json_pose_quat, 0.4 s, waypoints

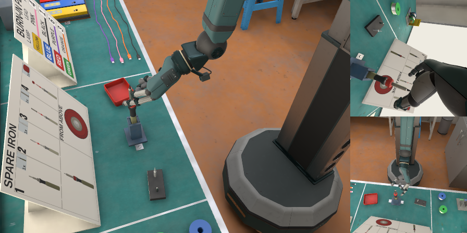R 673 -151 210, 49 -67 -56, 81 59 0, 50, tips 15 3 125, 15 93 126, 6 43 75. Camera 909 429 840, -34 -55 -76, -86 51 2
{"arm": {"position": [0.673, -0.151, 0.210], "rotation": [0.417, 0.401, 0.788, -0.212], "gripper": 0.050, "thumb": [0.015, 0.003, 0.125], "index": [0.015, 0.093, 0.126], "middle": [0.006, 0.043, 0.075]}}

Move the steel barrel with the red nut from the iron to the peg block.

{"arm": {"position": [0.680, -0.161, 0.200], "rotation": [0.415, 0.407, 0.785, -0.215], "gripper": 0.028, "thumb": [0.015, 0.018, 0.125], "index": [0.015, 0.075, 0.126]}}
